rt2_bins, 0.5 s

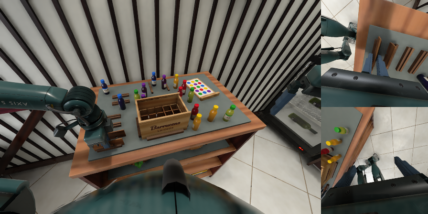R 336 -336 231, 0 0 -100, -42 -91 0, 110. L 318 226 52, 0 0 -100, 94 34 0, 13. Base. Head 5 45. Camera 110 7 466, 70 6 -71, 9 -100 0

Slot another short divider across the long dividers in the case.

0 128 128 128 128 128 128 0 128 128 128 128 128 128 255 128 128 128 128 128
